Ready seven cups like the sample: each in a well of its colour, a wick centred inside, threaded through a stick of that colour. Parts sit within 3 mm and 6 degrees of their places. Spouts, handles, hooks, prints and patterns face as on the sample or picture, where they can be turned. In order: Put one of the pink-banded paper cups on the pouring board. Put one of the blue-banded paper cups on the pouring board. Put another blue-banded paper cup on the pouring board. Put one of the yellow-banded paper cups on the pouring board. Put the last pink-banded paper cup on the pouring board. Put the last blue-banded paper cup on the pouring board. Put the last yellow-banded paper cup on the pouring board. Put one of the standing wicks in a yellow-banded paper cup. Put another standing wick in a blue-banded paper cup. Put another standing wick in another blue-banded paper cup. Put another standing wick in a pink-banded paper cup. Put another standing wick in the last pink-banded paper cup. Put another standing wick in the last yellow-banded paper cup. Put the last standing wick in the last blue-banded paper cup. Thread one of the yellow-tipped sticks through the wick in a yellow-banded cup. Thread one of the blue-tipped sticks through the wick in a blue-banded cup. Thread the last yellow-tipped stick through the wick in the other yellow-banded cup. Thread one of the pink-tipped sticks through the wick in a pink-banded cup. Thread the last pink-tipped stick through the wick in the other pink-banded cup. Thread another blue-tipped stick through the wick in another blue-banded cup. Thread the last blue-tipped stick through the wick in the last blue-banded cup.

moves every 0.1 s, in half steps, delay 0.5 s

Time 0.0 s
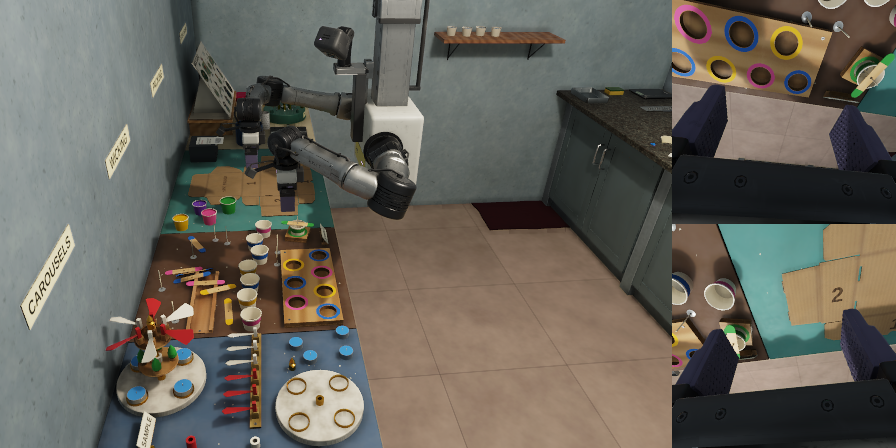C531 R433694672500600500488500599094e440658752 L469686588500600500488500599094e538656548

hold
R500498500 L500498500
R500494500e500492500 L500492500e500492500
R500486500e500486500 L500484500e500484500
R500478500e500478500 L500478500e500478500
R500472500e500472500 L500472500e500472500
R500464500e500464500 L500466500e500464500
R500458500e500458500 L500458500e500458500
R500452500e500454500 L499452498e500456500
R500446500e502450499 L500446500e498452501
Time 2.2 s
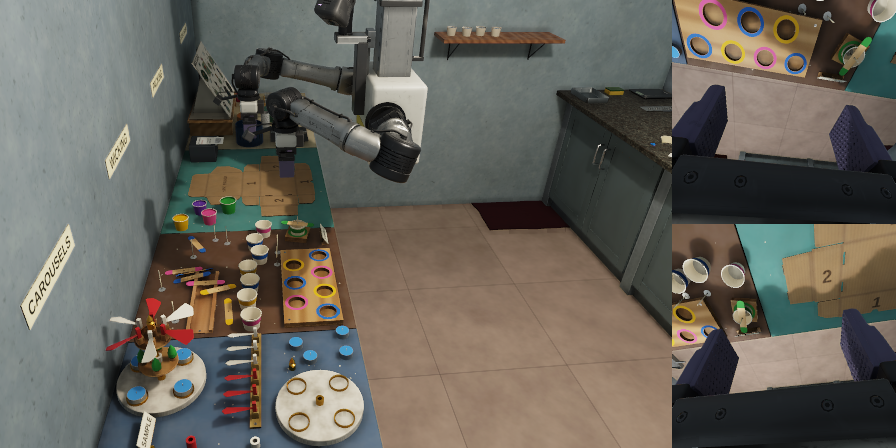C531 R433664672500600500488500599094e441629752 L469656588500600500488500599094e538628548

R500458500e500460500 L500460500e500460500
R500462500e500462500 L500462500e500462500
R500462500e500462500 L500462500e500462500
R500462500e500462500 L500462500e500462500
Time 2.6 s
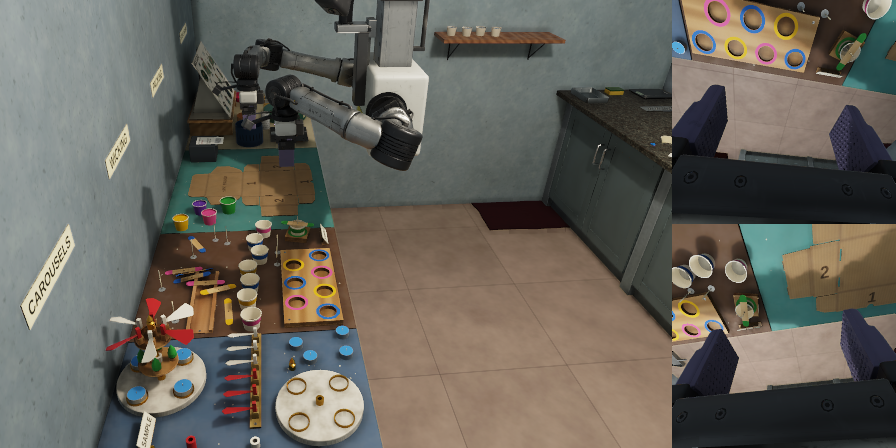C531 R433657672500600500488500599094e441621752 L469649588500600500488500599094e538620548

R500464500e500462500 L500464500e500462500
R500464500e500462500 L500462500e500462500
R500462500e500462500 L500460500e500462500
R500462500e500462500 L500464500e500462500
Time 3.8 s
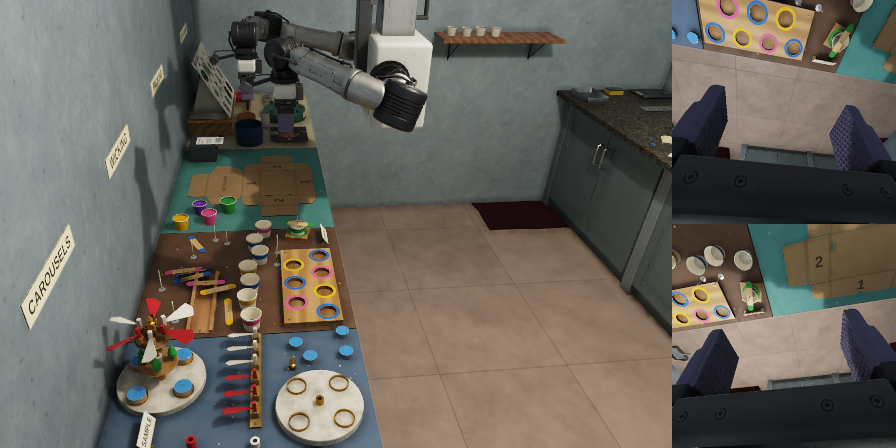C531 R433633672500600500488500599094e441597752 L470625589500600500488500599094e538596548

R500462500e500462500 L500462500e500462500
R500462500e500462500 L500464500e500462500
R500460500e500462500 L500460500e500462500
R500464500e500464500 L500462500e500464500
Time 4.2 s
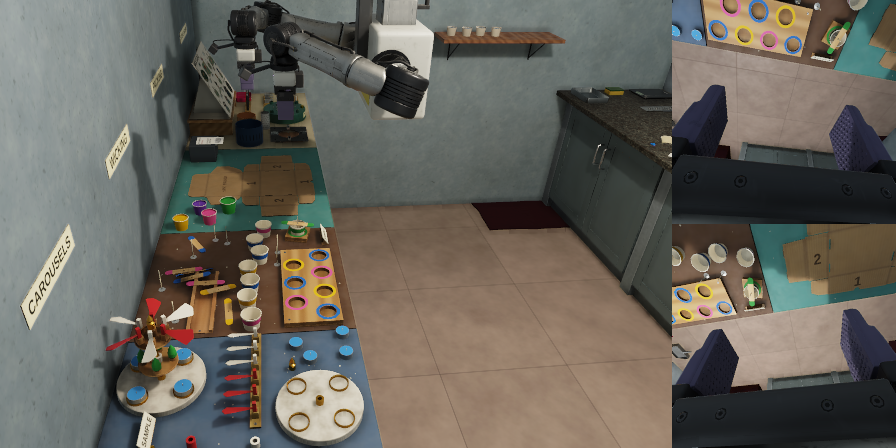C531 R433625672500600500488500599094e441589752 L469617588500600500488500599094e538588548

R500464500e500464500 L500464500e500464500
R500466500e500464500 L500466500e500464500
R500464500e500464500 L500464500e500464500
R500464500e500466500 L500464500e500464500
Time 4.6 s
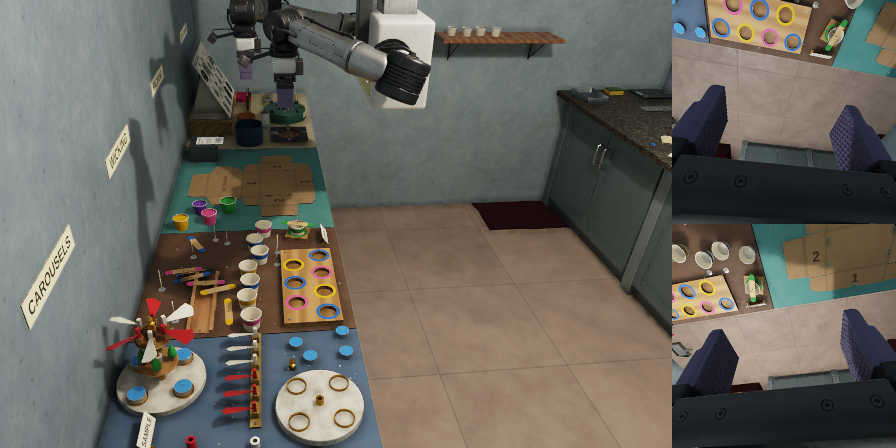C531 R433617672500600500488500599094e441581752 L469609588500600500488500599094e538580548

R500466500e500466500 L500468500e500466500
R500472500e498468501 L500472500e499468498
R500480500e498474501 L500480500e500472497
R500488500e498486501 L500488500
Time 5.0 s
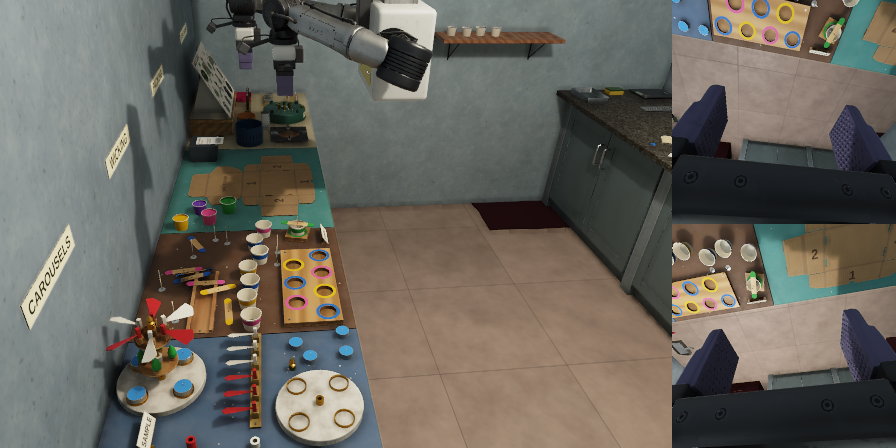C531 R433610672500600500488500599094e441573752 L469601588500600500488500599094e538572548

Re500494500 L500496500
hold
hold
hold
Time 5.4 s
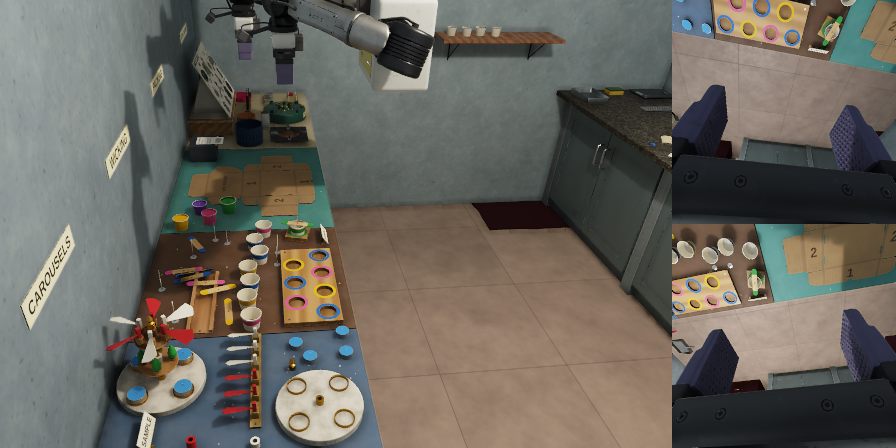C531 R433603672500600500488500599094e440567752 L469595588500600500488500599094e538565548

L500498500
hold
B500504505
B500510514
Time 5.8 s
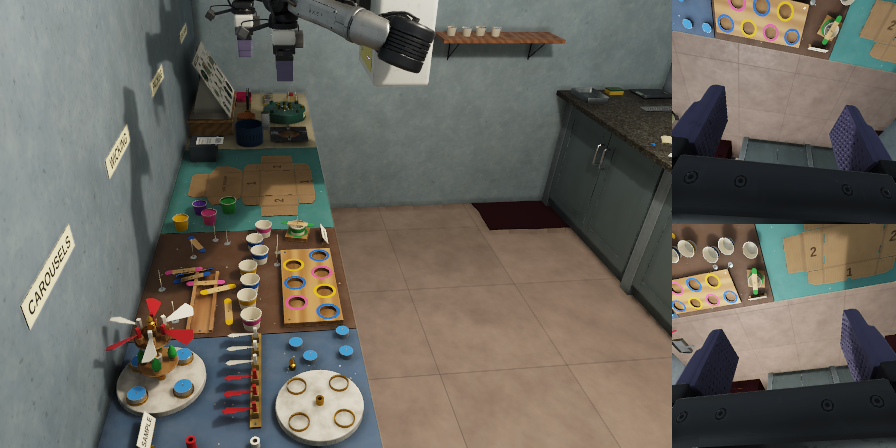C531 R433602672500600500488500599094e440566753 L469594589500600500488500599094e538565548

B500519525
B501527535
B501535545
B502541553
B505548561
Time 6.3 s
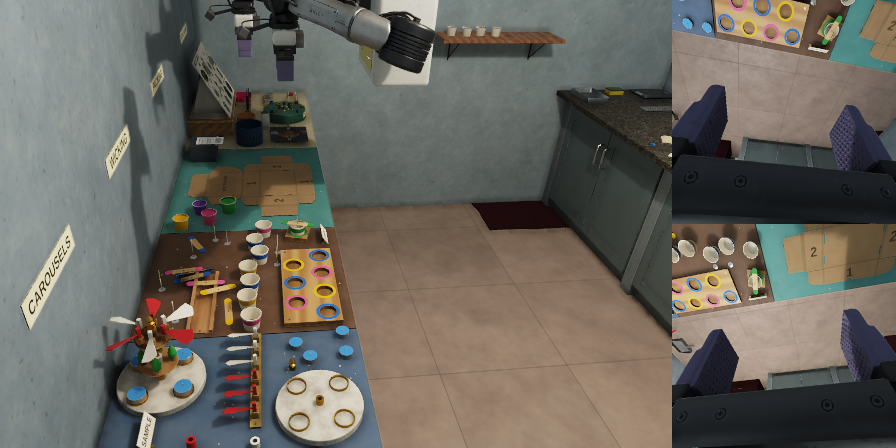C531 R434602669500600500487500599094e440566749 L471594586500600500487500599094e541565546

B508554568
B511559575
B515562579
B520565582
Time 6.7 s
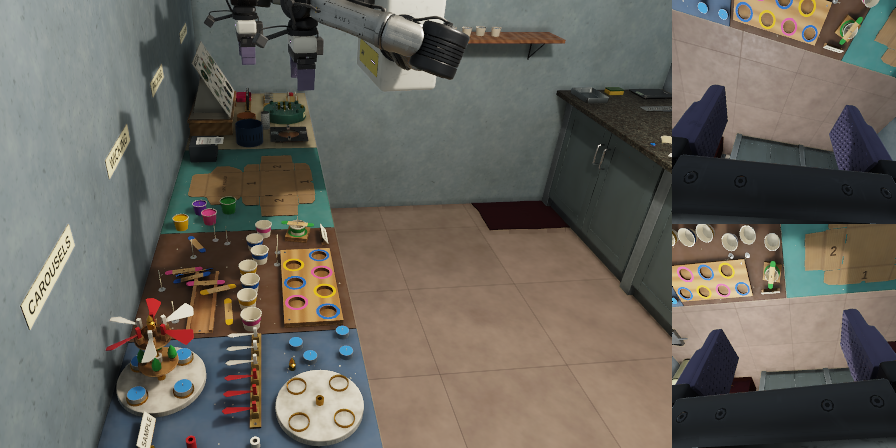C531 R440602641500600500475500597094e436566722 L487594564500600500475500597094e561565533

B524566583
B528564584
B531561583
B534558581
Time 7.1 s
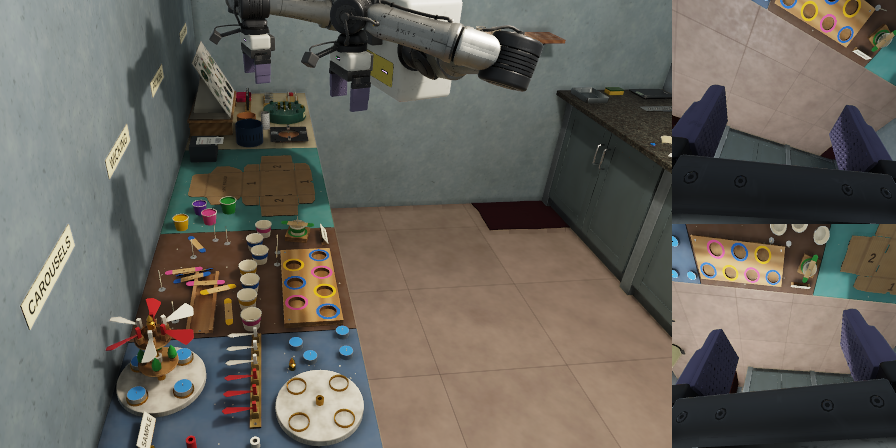C531 R454602595500600500455500589094e433566673 L517594529500600500455500589094e595565514

B536553578
B536547573
B534540567
B532533559
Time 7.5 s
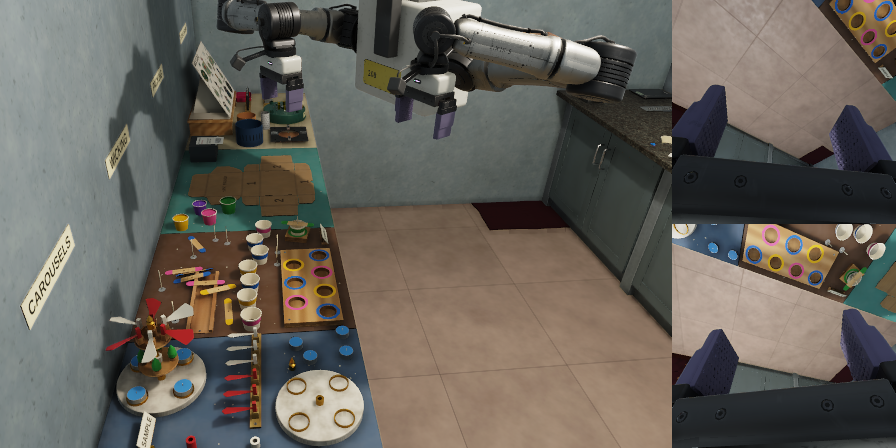C531 R476602543500600500435500576094e437566614 L553594495500600500435500576094e633565500

B529527551
B524522542
B519516533
B514510523
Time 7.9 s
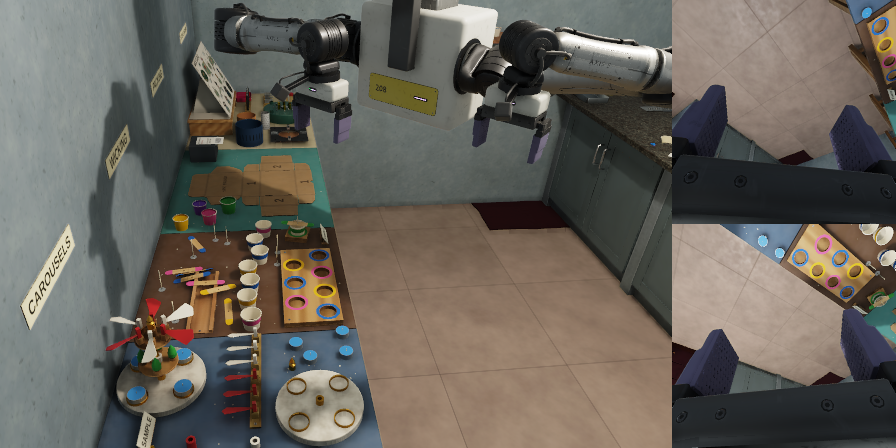C531 R500602503500600500420500560094e446566564 L585594472500600500420500560094e662565494

B507505513
hold
hold
hold
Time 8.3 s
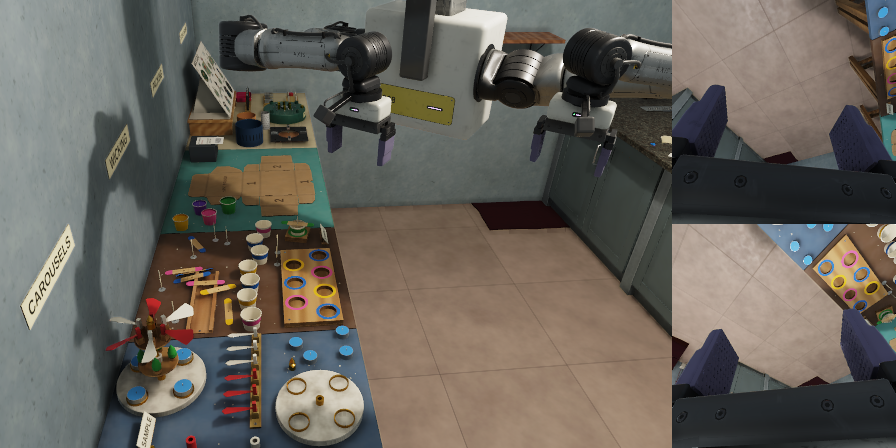C531 R515602482500600500413500549094e454566535 L604594462500600500413500549094e677565494

hold
hold
hold
E499500
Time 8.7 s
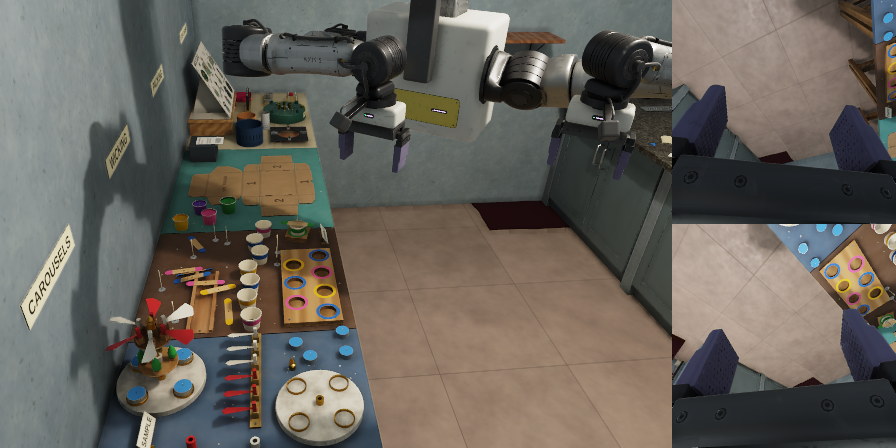C531 R518602479500600500412500547094e456566531 L607594461500600500412500547094e679565494

E488501
E469503
E442505
E413507
E386509
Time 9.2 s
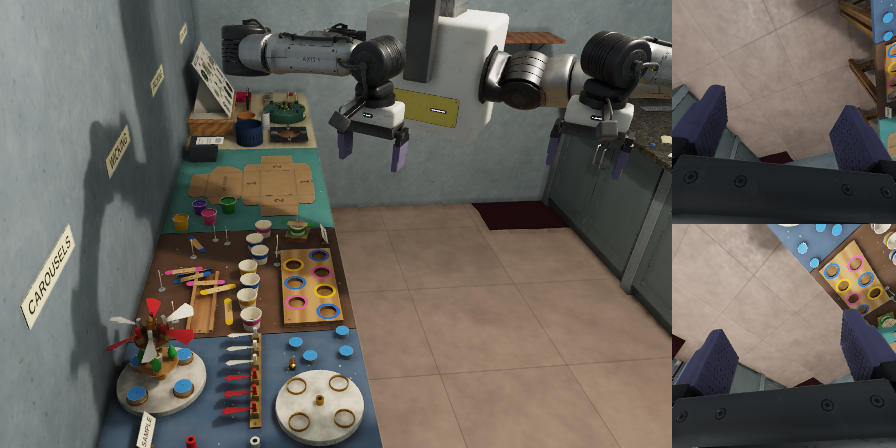C531 R518602479500600500412500547094e456566531 L607594461500600500412500547094e679565494

E363511
E344512
E330513
E323514
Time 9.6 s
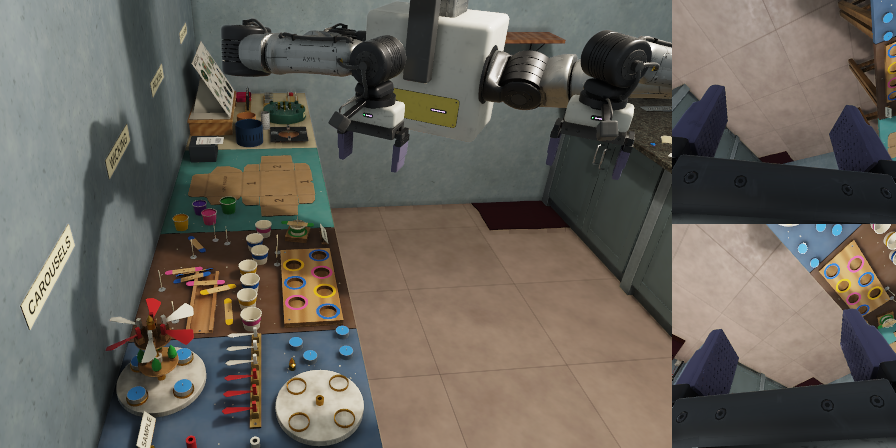C531 R518602479500600500412500547094e456566531 L607594461500600500412500547094e679565494

E321514
E325514
E335513
E352512
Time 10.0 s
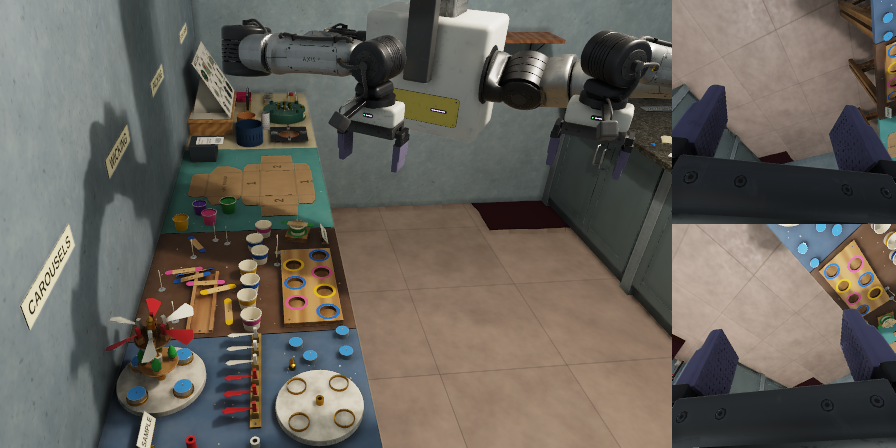C531 R518602479500600500412500547094e456566531 L607594461500600500412500547094e679565494

E372510
E398508
E427506
E457504
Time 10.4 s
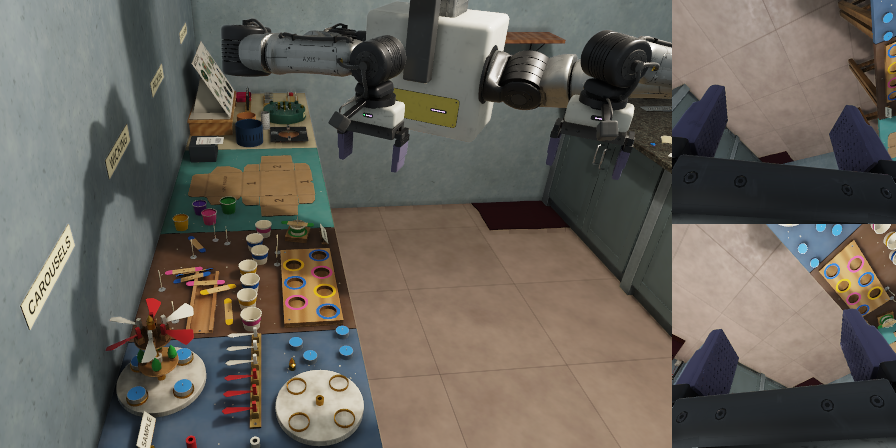C531 R518602479500600500412500547094e456566531 L607594461500600500412500547094e679565494

hold
hold
hold
hold
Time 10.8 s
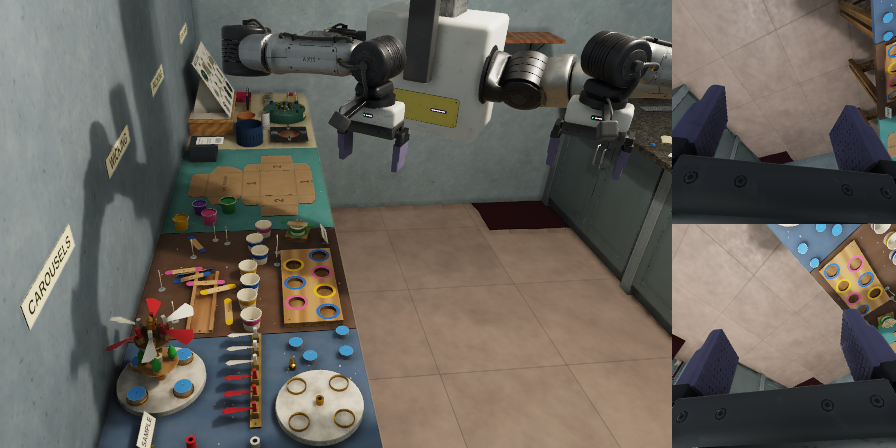C531 R518602479500600500412500547094e456566531 L607594461500600500412500547094e679565494

hold
hold
hold
R500502500
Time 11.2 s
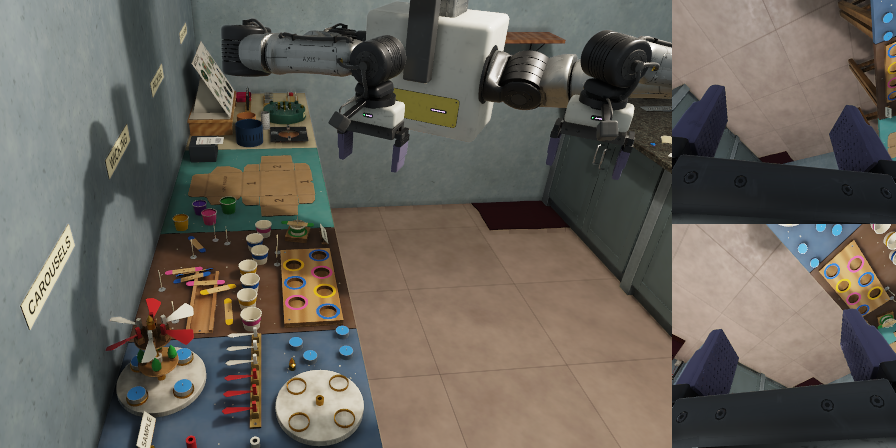C531 R518602479500600500412500547094e456566531 L607594461500600500412500547094e679565494

R500504500
R498510500500500498500
R498514500501500496500e494522500
R499518502500500494500e490534501
R499524502500500492500e488540501
R497528503500502492500e486540503
R497534503501502489500e486550503
R497538505501502487500e485556506
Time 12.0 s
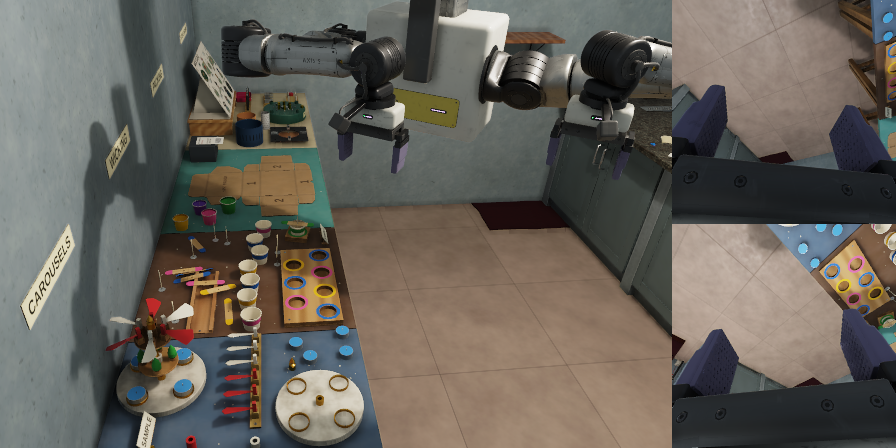C531 R518603479501600500412501547094e455568531 L607594461500600500412500547094e679565494

R495542505499502488500e482562511 Le500498500
R493546506499504488500e485572512
R494550508500506485500e484574517
R492556510500506484500e481578523
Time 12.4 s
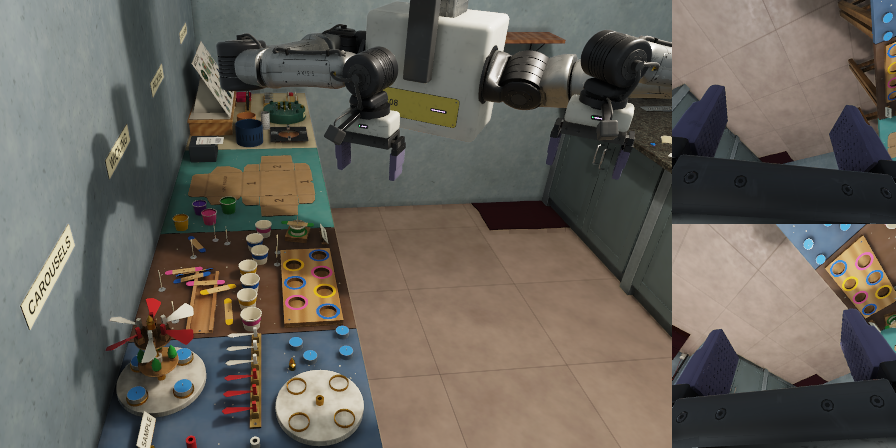C531 R517609480506600500413506548094e452577532 L607594461500600500412500547094e679565494

R489558513500508484500e481584530
R487560516500510485500e486586533
R486564516500512485500e489590538
R485566520500512484500e491594546
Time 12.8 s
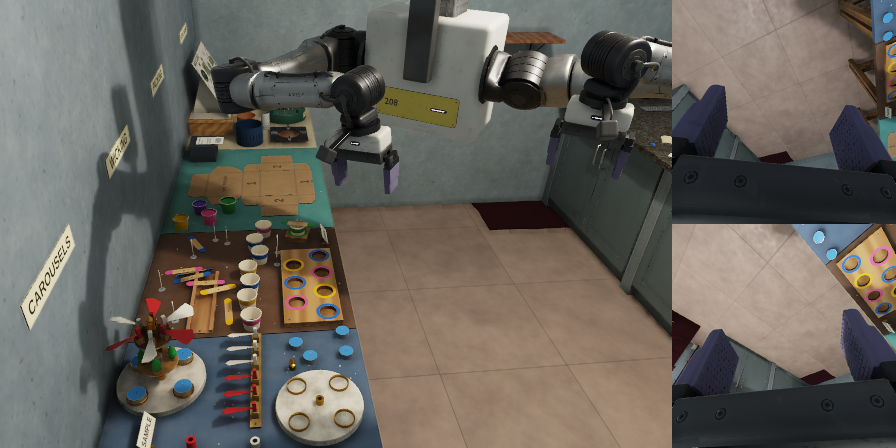C531 R516617481516599500414514550094e449591534 L607594461500600500412500547094e679564494

R481570523500514485500e491594554
R480572528500516485500e495594561
R477572531501518487500e499594568
R474574536501520489500e500590574
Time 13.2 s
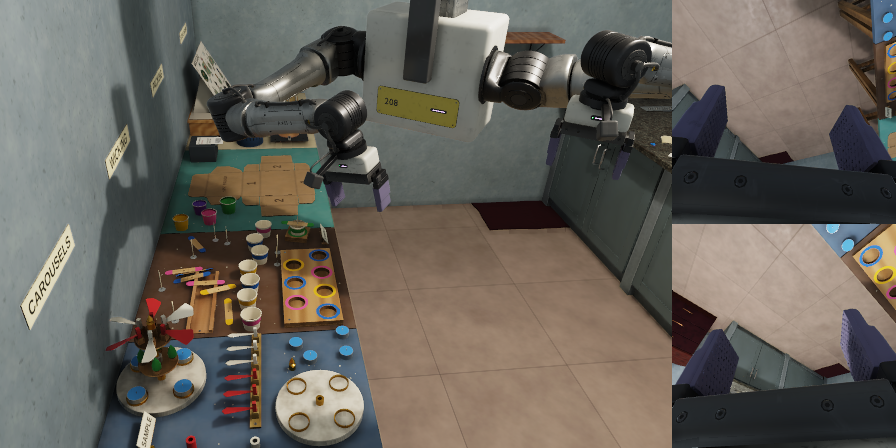C531 R514630484527596499420523555094e445609541 L607594461500600500412500547094e679565494

R471578540501522489500e502584582
R471578547502522491500e504578588
R470578551502522493500e509572593
R467578558505524497500e512568596
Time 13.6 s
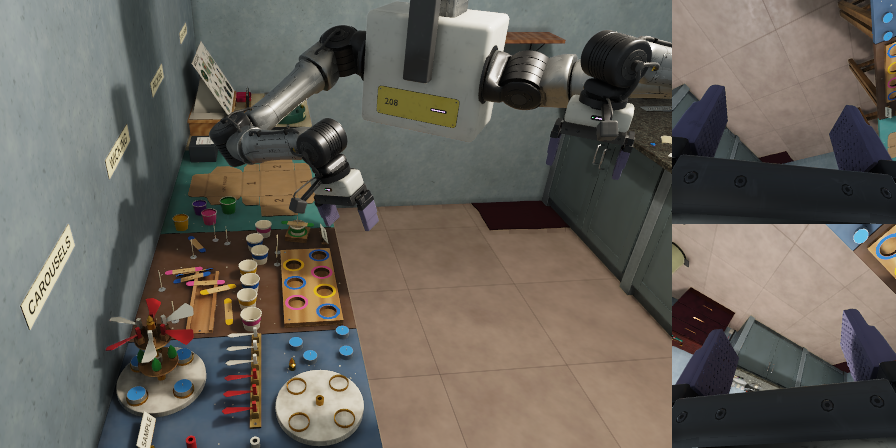C531 R510644489537593495429532563094e444629553 L607594461500600500412500547094e679565494

R464578563506524499500e513560602
R463576567506524500500e516552603
R464572571507524502500e516542605
R464570577507524504500e517536607
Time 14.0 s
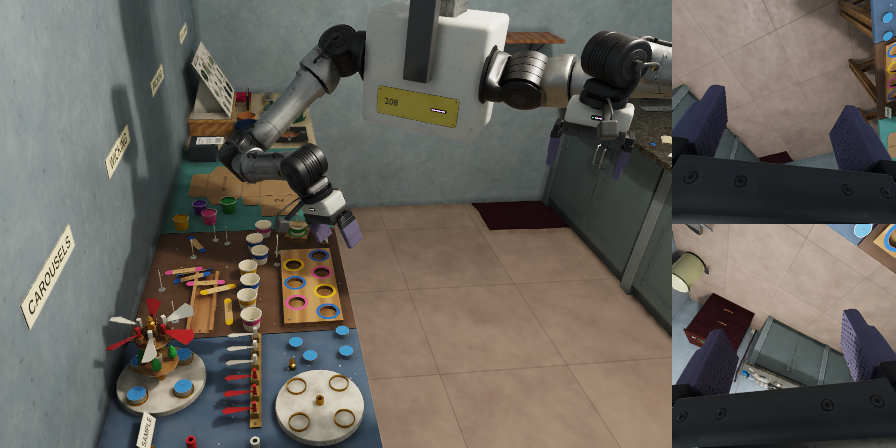C531 R504660497543590490442535574094e445646571 L607594461500600500412500547094e679565494

R463566582506522507500e517526607
R462560586508522508500e519518607
R464554586508520508500e520510602
R466550587509518510500e519504598
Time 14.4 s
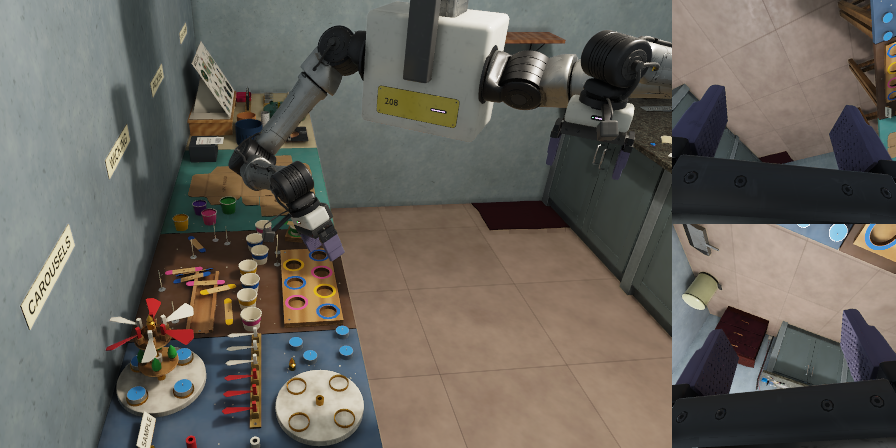C531 R497676511542590486457533584094e448657593 L607594461500600500412500547094e679565494

R467546589509516512500e516496595
R466538587510516514500e514490589
R466532585510514514500e515484585
R469526582510512514500e514482579
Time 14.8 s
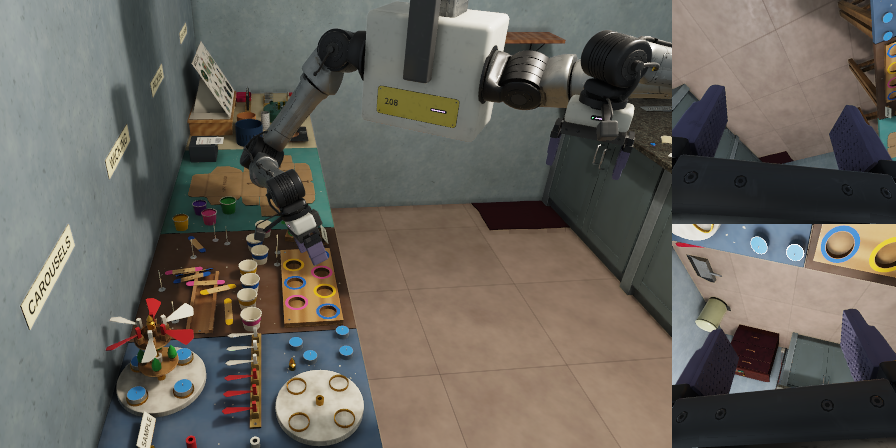C531 R489689528535592485470526592094e452661615 L607594461500600500412500547094e679565494

R473522581510510514500e512478573
R474518577508508515500e511476567
R475512570507508513500e509474562
R477510566507506513500e507474554
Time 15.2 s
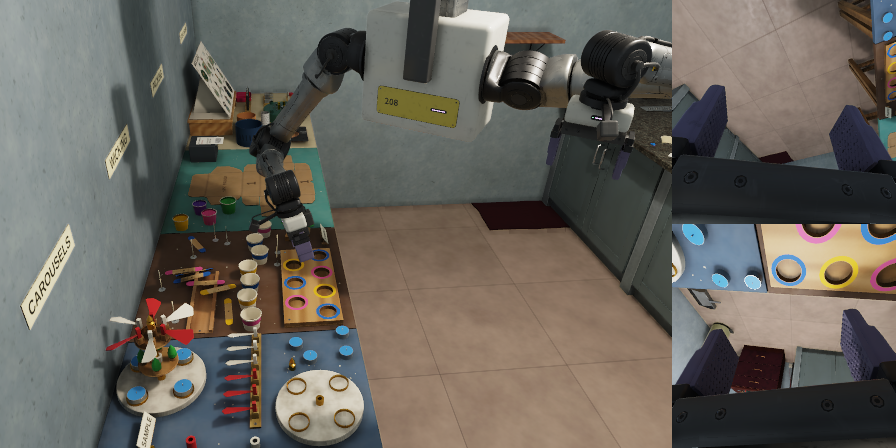C531 R482698546525596487479518596094e455659634 L607594461500600500412500547094e679565494

R480506559507504513500e506474548
R483504554507504511500e506474542
R483502548506504509500e505476536
R486500543506502509500e504478530
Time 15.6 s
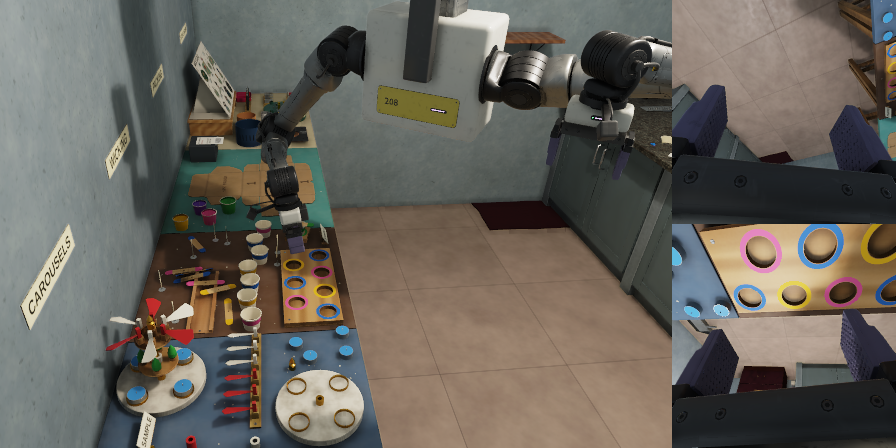C531 R476703563515599492485511598094e458654649 L607594461500600500412500547094e679565494

R488500534504500509500e503482526
R490498527504500507500e501484520
R493498522e500488516
R496498517503500503500
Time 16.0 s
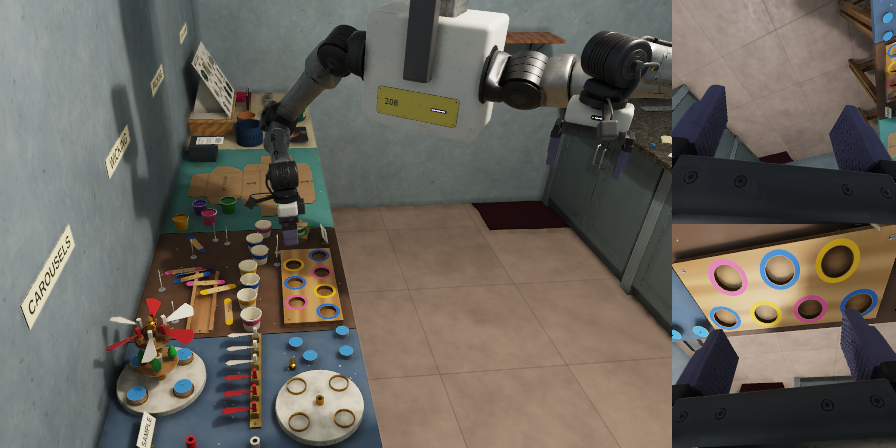C531 R472704575507600496488505599094e459648658 L607594461500600500412500547094e679565494

R497500511
hold
hold
hold
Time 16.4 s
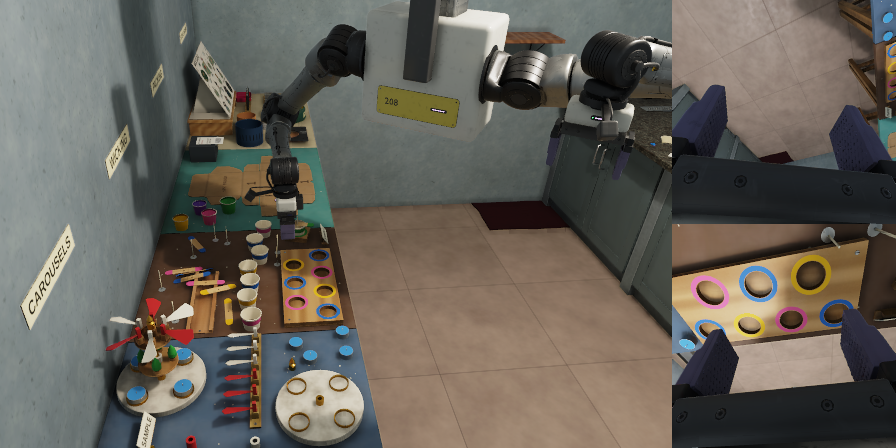C531 R469703582501600499488501599094e459645663 L607594461500600500412500547094e679565494

R493496514500502500474
R486492534
R473494565
R464496586
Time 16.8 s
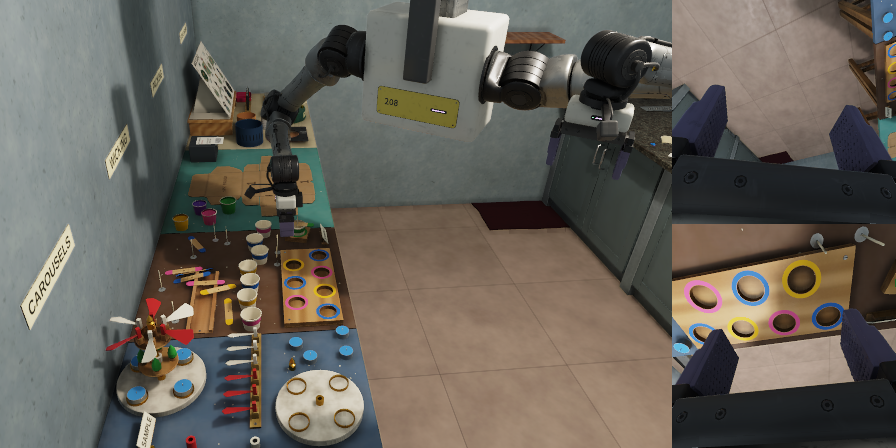C531 R469703584500600500488500599094e459644664 L607594461500600500412500547094e679565494

R459498597
R459498597
R464500586
R469500574e521438540
